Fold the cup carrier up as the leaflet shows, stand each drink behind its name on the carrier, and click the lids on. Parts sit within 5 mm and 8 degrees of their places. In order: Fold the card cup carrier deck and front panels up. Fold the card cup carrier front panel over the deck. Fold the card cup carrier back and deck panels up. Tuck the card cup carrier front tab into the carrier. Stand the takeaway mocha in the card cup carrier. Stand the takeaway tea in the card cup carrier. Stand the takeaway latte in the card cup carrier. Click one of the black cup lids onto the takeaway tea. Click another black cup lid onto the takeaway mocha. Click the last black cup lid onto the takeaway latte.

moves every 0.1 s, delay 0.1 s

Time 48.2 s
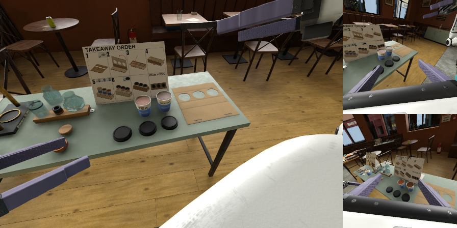C546 R535529348424539553565533568128e611573299 L443578297562535570578471445128e411605195 E467546

hold
R500497500 L500497500
R500490500e500490500 L500490500e499491500
R500482500e500482500 L500483500e500482500
R500479500e500479500 L500479500e501479500
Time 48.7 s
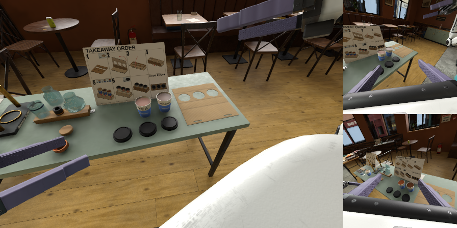C546 R535529348424538553565533568128e612574299 L443577297562535570578471445128e411606195 E467546

R500481500e499481499 L500481500e501480499
R500487500e499487499 L500487500e501485498
Le501494498
hold
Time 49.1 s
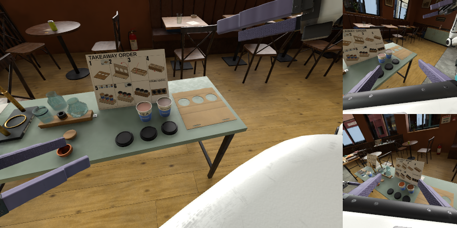C546 R535529348424539553565533568128e611573299 L444578297562535570578471445128e411605195 E467546

hold
hold
L500499500
hold
B500500496
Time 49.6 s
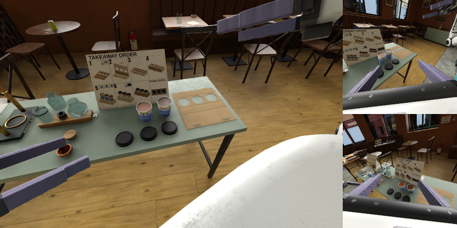C546 R535529348424539553565533568128e611573299 L443577297562535570578471445128e411605195 E467546

B500500490
B500500483
B500500478
R501500500 B500500472
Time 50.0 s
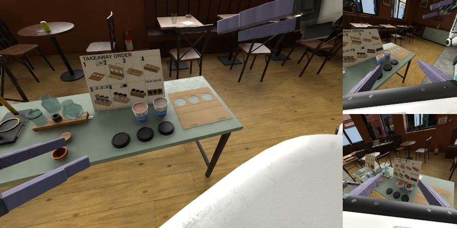C546 R535529348424539553565533568128e611573300 L443577297562535570578471445128e411605194 E467546

B500500466
B500500460
L501500500 B500500455
B500500450
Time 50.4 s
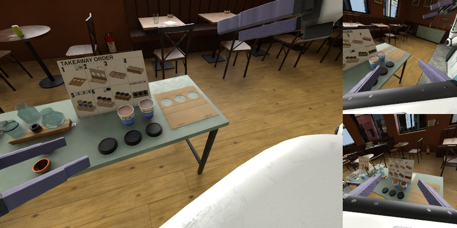C546 R536529348424538553565533568128e610573301 L444578297562535570578471445128e411605193 E467546

B500500445
R501500500 B500500441
B500500436
B500500432
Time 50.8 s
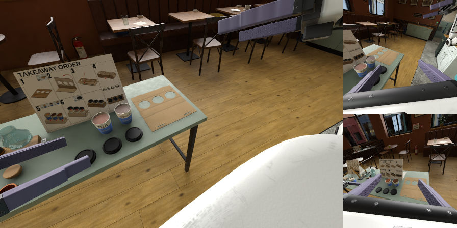C546 R536529348424538553565533568128e609573301 L444578297562535570578471445128e412605192 E467546

B500500429
L500500501 B500500426
B500500424
B500500421
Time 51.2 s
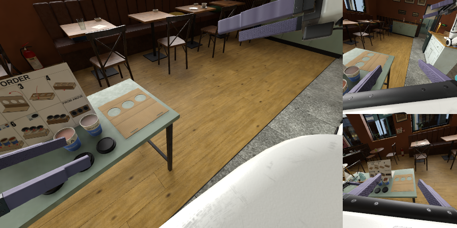C546 R536529348424538553565533568128e609573302 L444578297562535570578471445128e412605192 E467546

B500500419
B500500418
B500500417
B500500416
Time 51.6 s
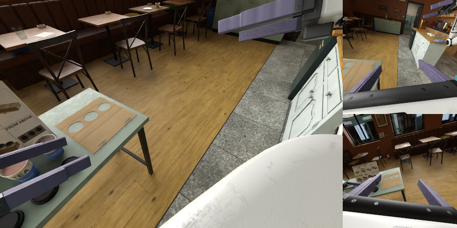C546 R536529348424538553565533569128e608573302 L444578297562535570578471445128e412605192 E467546

B500500416
B500500417
B500500418
B500500420
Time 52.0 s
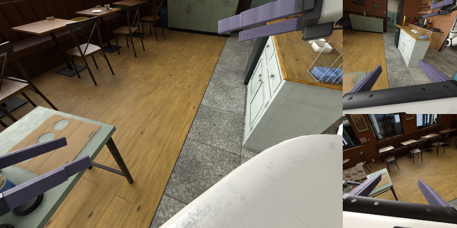C546 R536529348424538553565533569128e608573302 L444578297562535570578471445128e412605192 E467546

B500500421
B500500423
B500500426
B500500429
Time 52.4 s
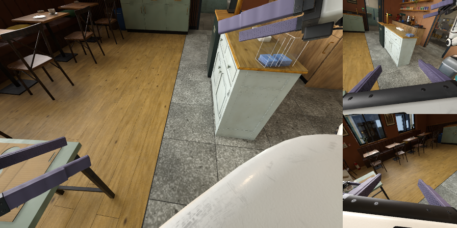C546 R536529348424538553565533569128e609573302 L444578297562535570578471445128e411605192 E467546

B500500433
B500500437
L500499499 B500500441
B500500445
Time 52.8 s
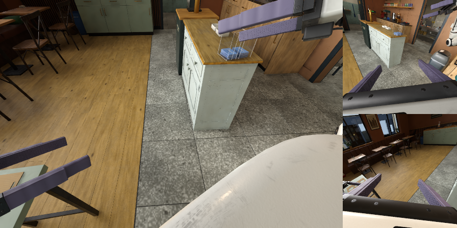C546 R536529348424538553565533569128e609573301 L444578297562535570578471445128e411605193 E467546

B500500450
B500500455
R499500500 B500500461
B500500466
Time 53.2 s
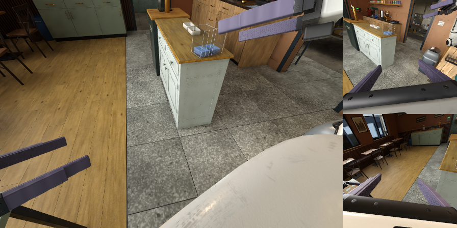C546 R536529348424538553565533568128e610573300 L444577297562535570578471445128e411605194 E467546

L499500500 B500500472
B500500478
B500500484
R499500500 L499500499 B500500490
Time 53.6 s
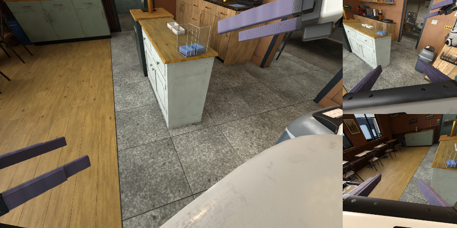C546 R536529348424538553565533568128e611573299 L444577297562535570578471445128e411605195 E467546

hold
B505500500
B513500500
B522500500
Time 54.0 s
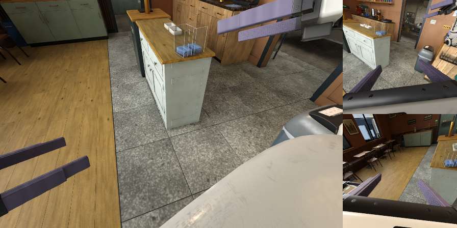C546 R535529348424538553565533569128e611573299 L443577297562535570579471445128e411605195 E467545

B531500500
R499500501 B539500501
B546500501
B552500500
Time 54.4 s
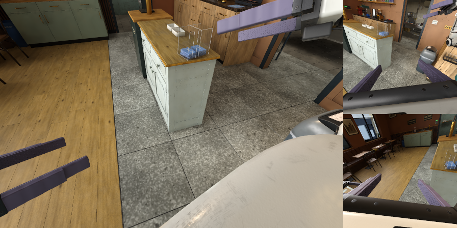C546 R535529348424538553565533569128e613573297 L443577297562535570579471445128e412605193 E467545

B558500500
B562500501
B565500501
B567500501
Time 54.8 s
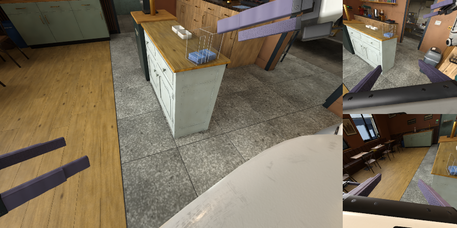C546 R535529348424538553565533568128e613573296 L443577297562535570579471445128e413604192 E467546

B568500501
B568500501
B566500501
B563500500
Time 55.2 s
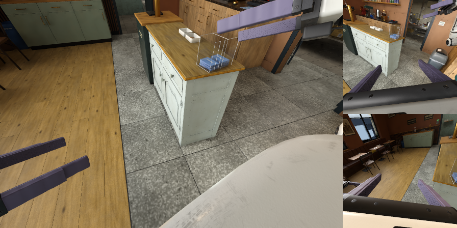C546 R535529348424539553565533568128e613573296 L443577297562535570578471445128e413604192 E467546

B559500500
B553500501
B547500501
B540500500
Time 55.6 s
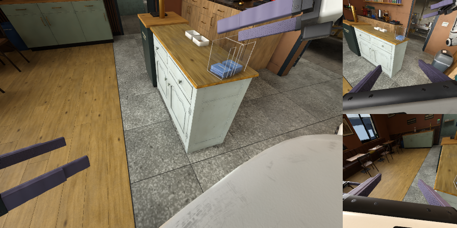C546 R535529348424539553565533568128e613573296 L443577297562535570578471445128e412604192 E467546

B533500500
B524500501
B515500501
B506500500
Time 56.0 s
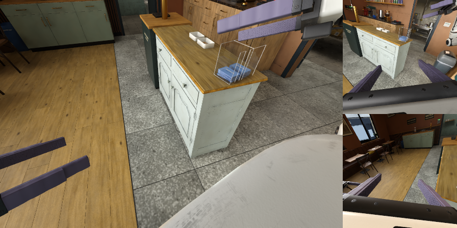C546 R535529348424539553565533568128e612573298 L443577297562535570578471445128e411604194 E467546

B502500503
B502500511
B505500521
B507500529
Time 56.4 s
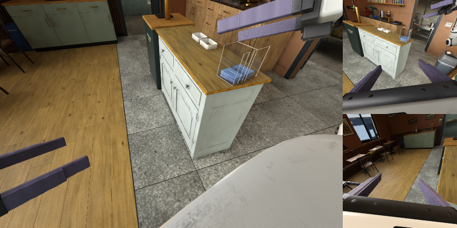C546 R535529348424538553565533569128e612573298 L443577297562535570578471445128e410605196 E467546

R499500501 B509501537
R499500500 B511501545
B513500552
L499501500 B514500558
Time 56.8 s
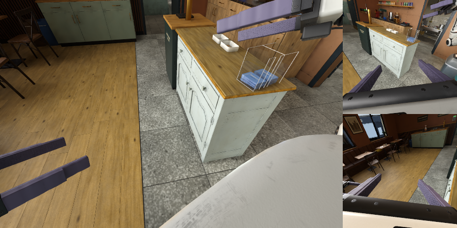C546 R535529348424538553565533569128e613573296 L443577297562535570578471445128e411605196 E467546

B515501564
R499500500 B517501569
B518501573
B518501577
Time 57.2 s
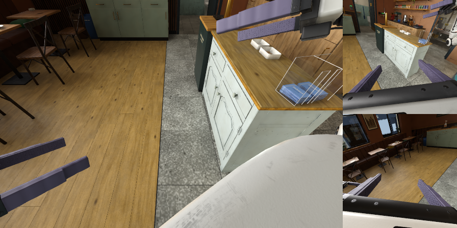C546 R535529348424539553565533569128e614573295 L443578297562535570579471445128e411605197 E467546

B518502579
B518502580
B519502580
L500500500 B519501580
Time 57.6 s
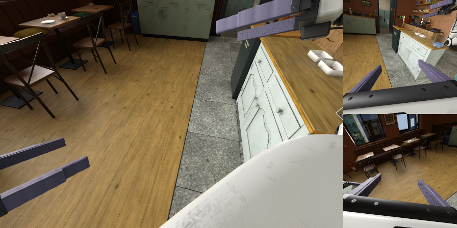C546 R535529348424539553565533569128e614573295 L443578297562535570578471445128e411605197 E467546

B518501579
B518501576
R500499499 B517501572
L500500500 B516501568
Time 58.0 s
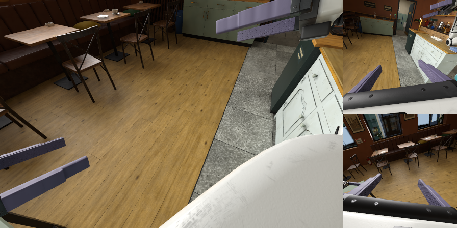C546 R535529348424539553565533568128e614573295 L443577297562535570578471445128e411605196 E467546

B515501563
B513501557
B511501550
B510500543
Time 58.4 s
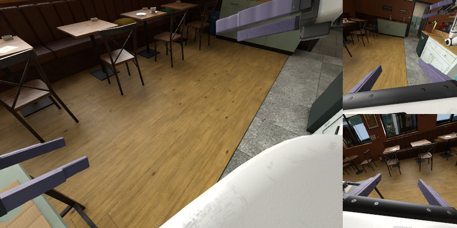C546 R535529348424539553565533568128e613573296 L443577297562535570578471445128e411604196 E467546

R501500499 L501500500 B509500535
L501500501 B506500527
R501500500 B504500518
R502499499 B502500509
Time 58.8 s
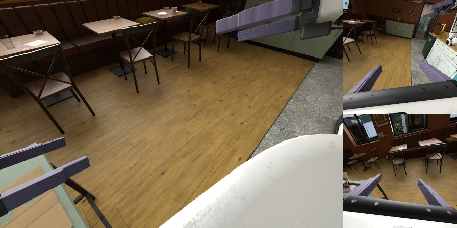C546 R535529348424539553565533568128e612573298 L443577297562535570578471445128e411605195 E467546

hold
L501500501
hold
L500500500
